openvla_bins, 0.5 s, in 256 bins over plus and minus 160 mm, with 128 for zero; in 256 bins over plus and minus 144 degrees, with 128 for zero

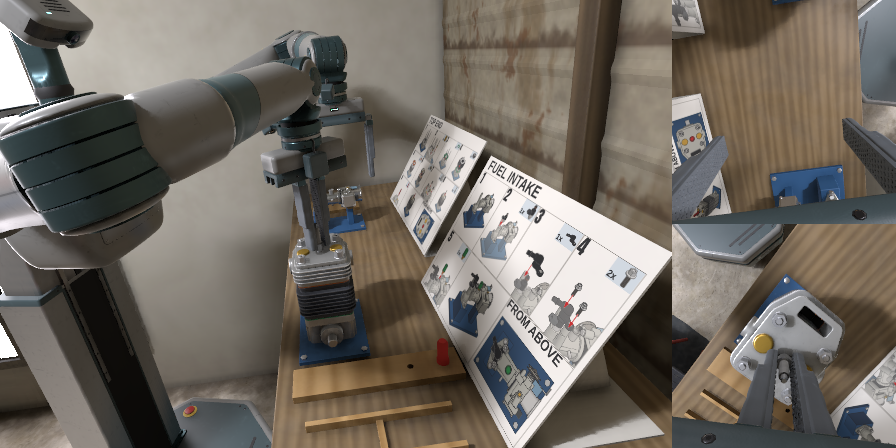R -32 28 709, 13 91 39, 82 -32 47, 15. L 14 -114 950, 13 91 39, -99 14 -1, 126. Base. Camera 493, -13 -91 -39

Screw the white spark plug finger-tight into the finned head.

127 128 128 135 178 150 0 128 128 128 128 128 128 251 128 128 128
